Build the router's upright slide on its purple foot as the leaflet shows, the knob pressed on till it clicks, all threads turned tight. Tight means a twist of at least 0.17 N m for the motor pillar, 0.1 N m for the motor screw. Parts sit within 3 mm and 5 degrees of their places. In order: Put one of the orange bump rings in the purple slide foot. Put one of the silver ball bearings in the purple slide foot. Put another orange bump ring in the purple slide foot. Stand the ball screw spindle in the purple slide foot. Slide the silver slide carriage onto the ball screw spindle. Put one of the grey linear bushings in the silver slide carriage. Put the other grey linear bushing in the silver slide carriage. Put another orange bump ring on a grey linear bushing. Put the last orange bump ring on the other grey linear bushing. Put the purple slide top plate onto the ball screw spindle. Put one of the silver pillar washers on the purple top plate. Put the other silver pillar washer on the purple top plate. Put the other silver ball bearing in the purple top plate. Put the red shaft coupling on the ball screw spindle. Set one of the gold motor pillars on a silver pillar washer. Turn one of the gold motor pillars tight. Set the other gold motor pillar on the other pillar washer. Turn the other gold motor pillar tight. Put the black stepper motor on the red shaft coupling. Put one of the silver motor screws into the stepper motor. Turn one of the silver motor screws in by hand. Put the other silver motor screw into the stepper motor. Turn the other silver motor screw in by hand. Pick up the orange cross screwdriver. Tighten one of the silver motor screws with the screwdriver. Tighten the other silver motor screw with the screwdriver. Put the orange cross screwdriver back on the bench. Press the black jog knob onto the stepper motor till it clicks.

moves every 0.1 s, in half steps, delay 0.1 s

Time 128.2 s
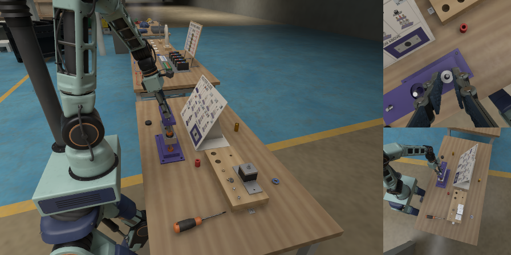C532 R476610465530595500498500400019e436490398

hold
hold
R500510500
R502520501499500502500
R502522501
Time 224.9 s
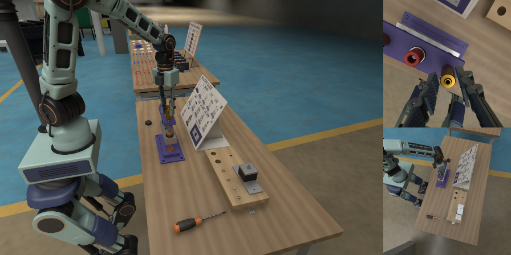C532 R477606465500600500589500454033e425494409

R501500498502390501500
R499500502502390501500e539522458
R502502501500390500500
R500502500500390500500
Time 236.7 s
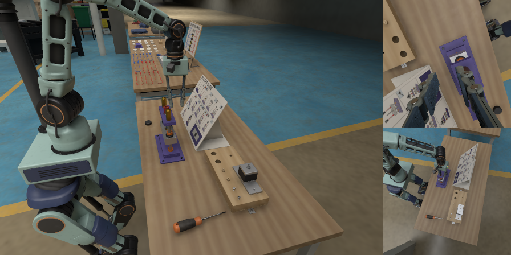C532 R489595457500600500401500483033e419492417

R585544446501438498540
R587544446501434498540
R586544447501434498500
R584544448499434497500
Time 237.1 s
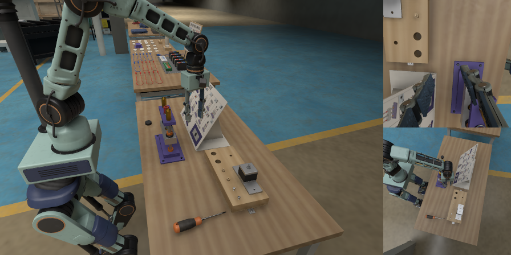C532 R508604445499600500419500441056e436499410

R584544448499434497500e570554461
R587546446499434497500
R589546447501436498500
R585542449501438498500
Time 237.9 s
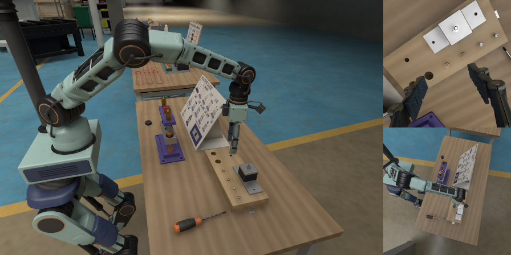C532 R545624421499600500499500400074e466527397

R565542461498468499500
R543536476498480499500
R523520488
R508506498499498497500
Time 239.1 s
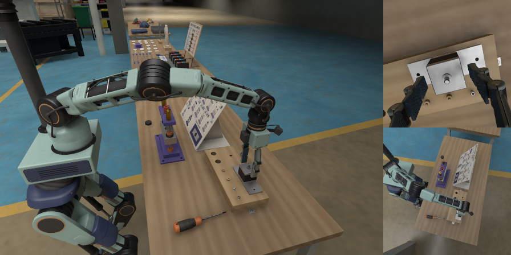C532 R560644412500600500525500403074e477550396

R500518500
R500506500
hold
R500500500500500500469
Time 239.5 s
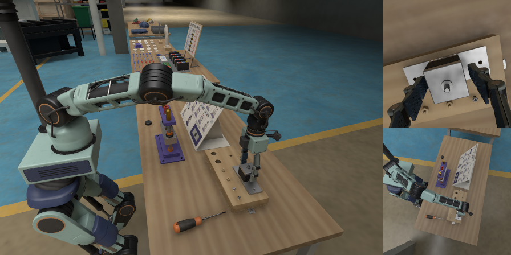C532 R560648412500600500524500403074e478552396

hold
hold
hold
hold
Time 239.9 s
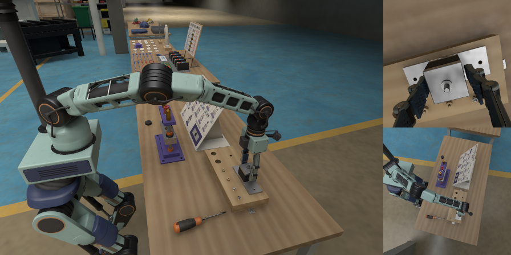C532 R560648412500600500524500403057e478552396

hold
hold
hold
R500478500
R500458500
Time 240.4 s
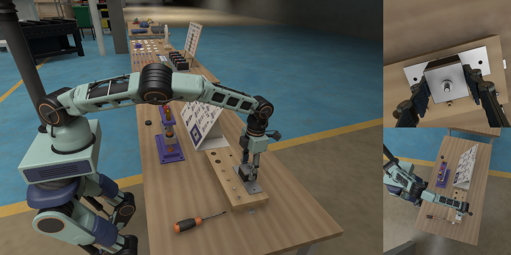C532 R560648412500600500525500403055e478552396

R499436502
R494426506
R482418515
R465416526
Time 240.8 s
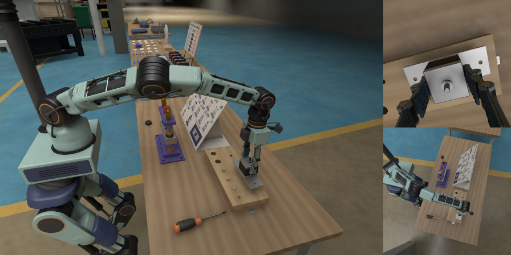C532 R559638412500600500524500403055e476546396

R449416538
R438420546e455424495
R431426553
R429432554
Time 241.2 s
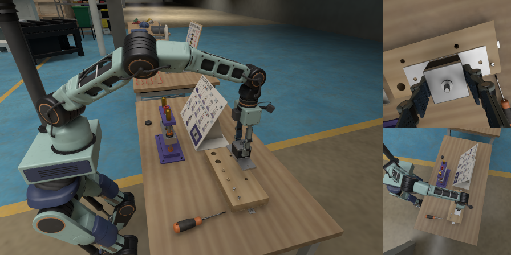C532 R550621420501600500524500403055e467530396

R427436558
R424438559
R422440558
R423442560
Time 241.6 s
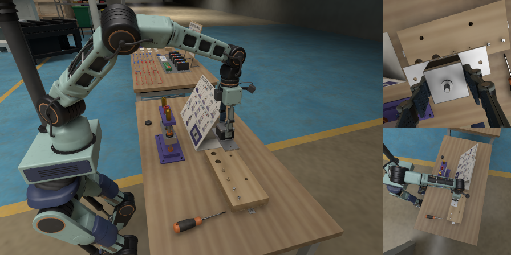C532 R534608432501600500524500403055e456515398

R423444560
R422446562e445458517
R420448561
R420450561
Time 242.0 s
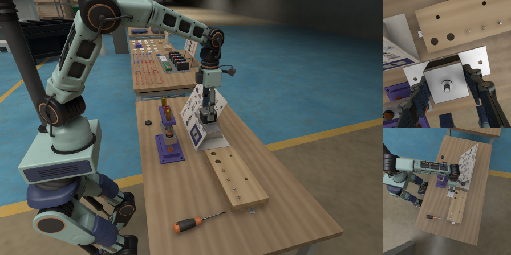C532 R519599444501600500524500403055e443504403

R419450563
R419454563
R419456563
R418460565
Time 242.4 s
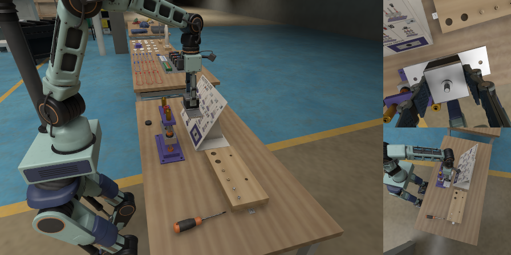C532 R500588459501600500524500403055e431497409

R418466562
R417474564
R425488557e466490516
R441504545e482494508
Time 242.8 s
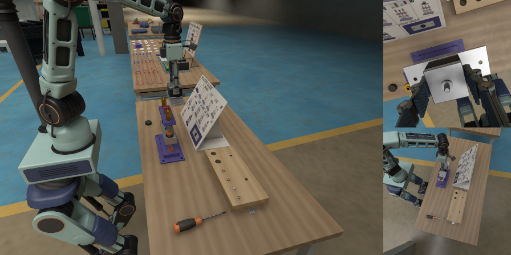C532 R482582473501600500524500403055e419492415

R464520528
R480528516
R493518505
hold
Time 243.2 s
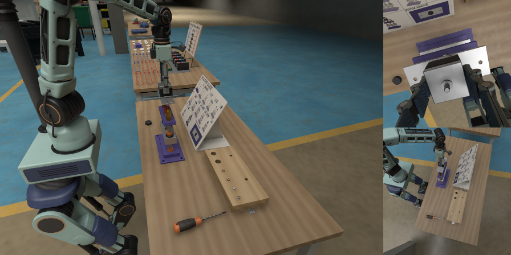C532 R473586481500600500525500403055e418492416

R500494500
hold
R500496500
R498502499
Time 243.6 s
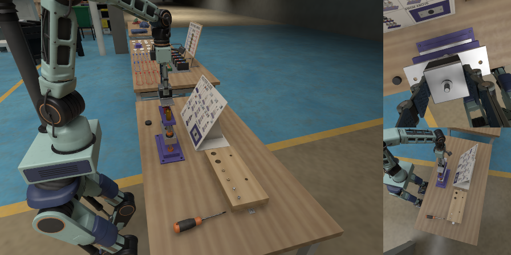C532 R473587481500600500525500403055e419492416

R498512499
R500516500
R500514500
R501510498
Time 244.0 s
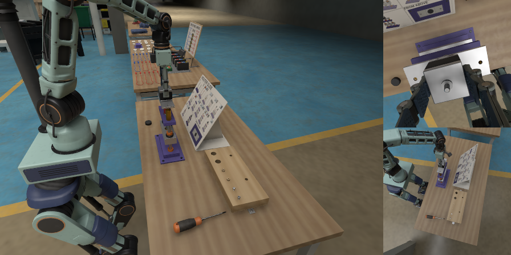C532 R473591481500600500525500403055e420492416

R499510497501500498500
hold
hold
R500496500
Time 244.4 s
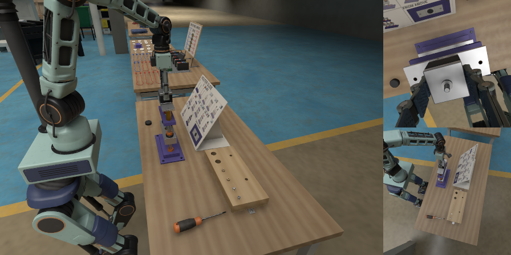C532 R473593481501600501525501403055e421492416

hold
R500502500500500500512
hold
hold
hold
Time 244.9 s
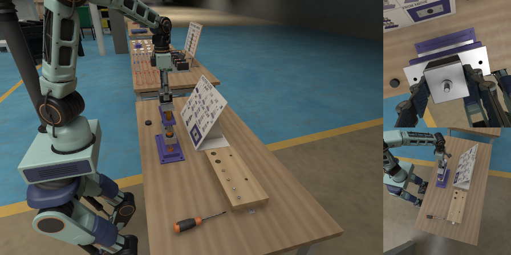C532 R473593481501600501525501403062e421492416

hold
hold
R502488501
R504478500
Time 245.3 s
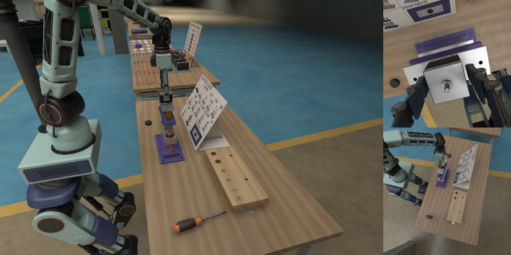C532 R473593481501600501525501403068e421492416

R516476504
R530482508
R546486512
R552490513
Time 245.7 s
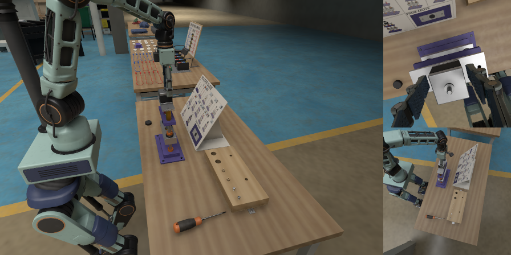C532 R476589482501600501525501403068e423493416

R560494511
R565498506e557528500
R569512488
R570526465
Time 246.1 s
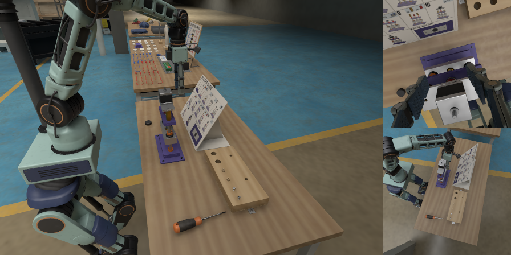C532 R491588483500600501525501403068e435498417

R570538445
R566544434501500498460
R559550427501500498460
R553552424500500500460
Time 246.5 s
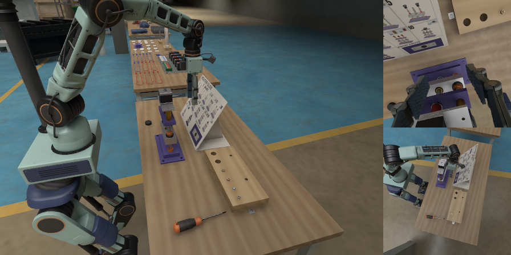C532 R505596471500600501525501403068e443503413

R550552422e528522463
R548552421e527522460
R546552421e522522464
R545554420499500497460e521524466
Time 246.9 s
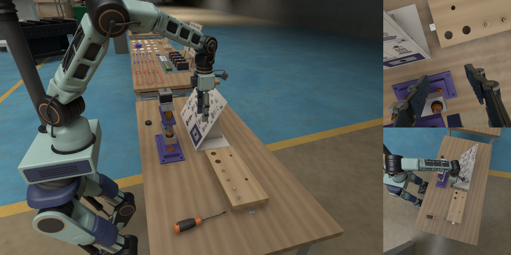C532 R516608454500600501525501403059e449508405

R543554419
R543554419
R541554422
R541556418
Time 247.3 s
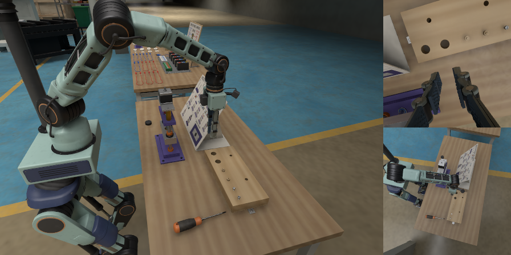C532 R525620436501600501525501403024e454513398

R541554418
R542556420e527544460
R542556420
R541556422
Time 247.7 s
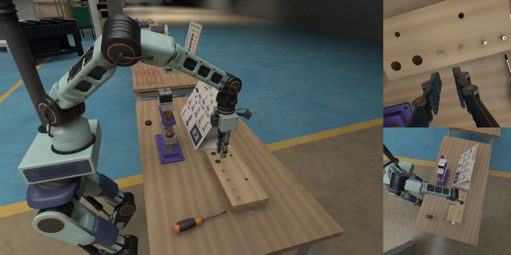C532 R534632418500600501525501403024e460522390

R538556423
R538556423
R531546440
R522536457
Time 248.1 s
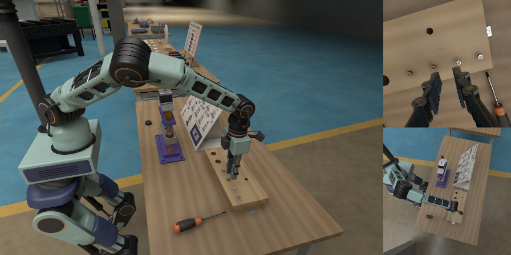C532 R542644401500600501525501403024e465533384

R512520479
hold
hold
hold
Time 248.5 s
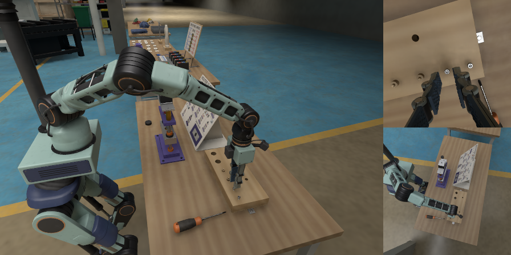C532 R544648397501600501525500403024e467538382

hold
R500516500
R500530500499500502500
R500534500
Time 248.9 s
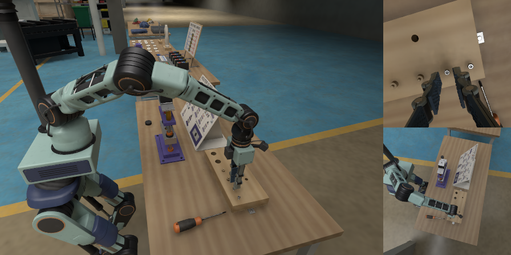C532 R544650397501600500525500403024e468538382

R502526501e508518498
R499516502e503512495
hold
hold
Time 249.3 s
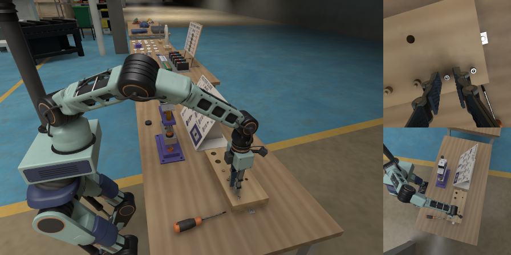C532 R544655397500600500525500403024e469542382

R501498498500500500476
hold
R500500500
hold
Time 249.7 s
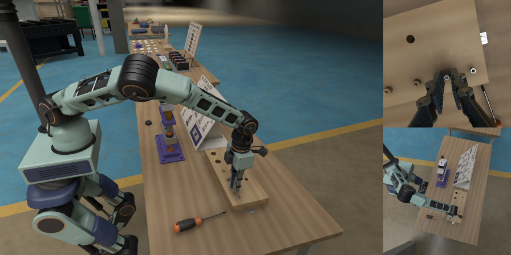C532 R544655397500600500525500403010e469542381

hold
hold
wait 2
R500478500500496500500
R499452502500488500500
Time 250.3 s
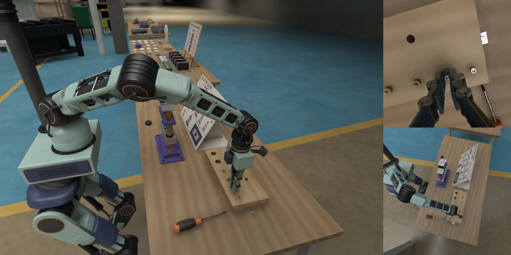C532 R544655397500600500525500403010e469542382

R495424504500470500500
R491406509500450500500
R485396515499432502500
R476400523499422502500e466458488
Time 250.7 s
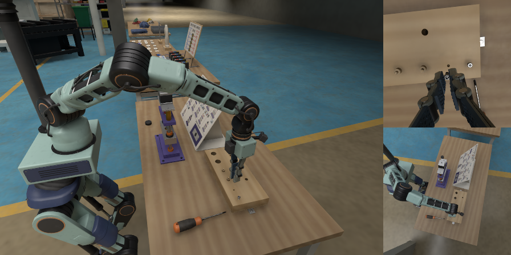C532 R543639398501600500546499411010e464534381

R468406533499414502500e464460487
R459414537501412503500
R455424544501410503500
R453436547501410503500
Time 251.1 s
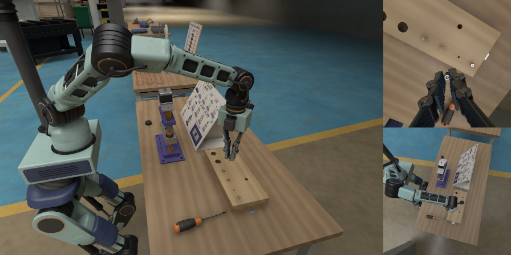C532 R537619405501600499589499454010e456524379

R449446552501410503500e471474491
R446454552501410503500e473480487
R443460553500408500500e474482490
R444466556501410503500e480488491
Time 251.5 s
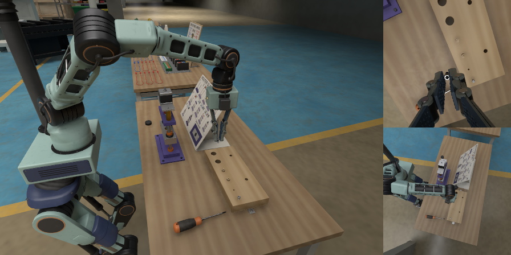C532 R526606416501600500598500520010e449518377

R443472558501412503500e486492492
R442476559501410503500e489496491
R437480559502410501500e491500491
R437482561502410501500e498502492
